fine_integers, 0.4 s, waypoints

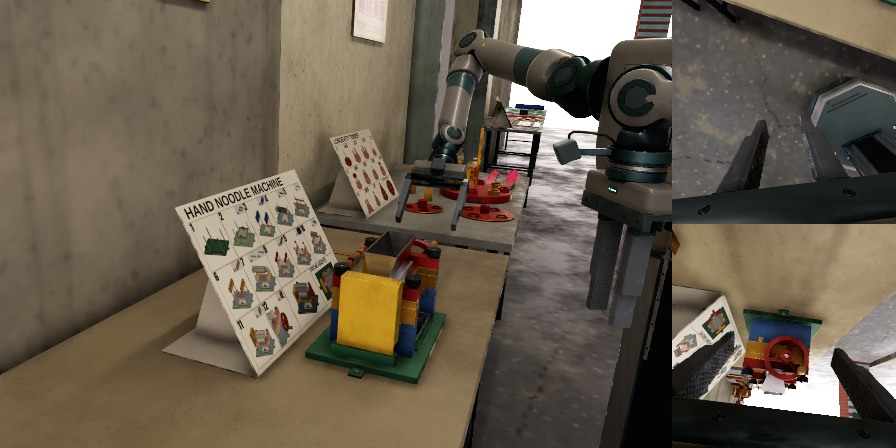R 363 -356 158, 55 55 -64, -71 71 0, 120. L 485 248 213, 0 0 -100, -32 -95 0, 40. Base. Camera 1063 684 483, -40 -88 -27, -92 40 5
36288,-35649,15752,-8788,21200,4140,12002,48483,24786,21265,30996,-5116,4,4001,0,0,0

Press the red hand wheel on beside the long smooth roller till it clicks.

33854,-44937,18315,-10444,25065,2340,12002,48481,24833,21259,30994,-5119,3,4001,-3,-1,1
